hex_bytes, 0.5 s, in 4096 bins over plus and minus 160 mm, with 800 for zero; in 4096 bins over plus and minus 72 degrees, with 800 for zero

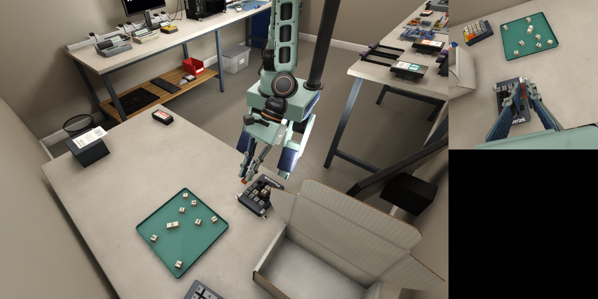R 34 556 457, -40 82 -40, -71 0 70, 13. Base. Camera 642, -5 70 71, 100 7 0

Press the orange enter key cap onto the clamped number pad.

6166EE74A8128A97EFF22800800800
